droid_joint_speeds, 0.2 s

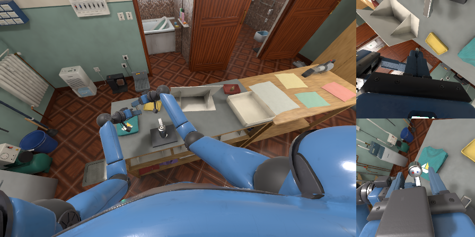R joints -22 36 72 41 -70 -13, 657 163 309, 27 78 -57, 64 -59 -49, 60. L joints 12 12 100 46 -79 -4, 617 169 261, 57 -60 -56, 18 76 -63, 6. Torso joints 805. Base. Camera 101 -12 899, 55 -9 -83, -16 -99 0

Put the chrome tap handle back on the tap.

[-0.10, 0.13, -0.40, 0.02, 0.26, -0.11, 0.36, -0.01, 0.00, 0.01, -0.01, 0.00, 0.01, 1.00, 0.000, 0.000, 0.000, 0.00]
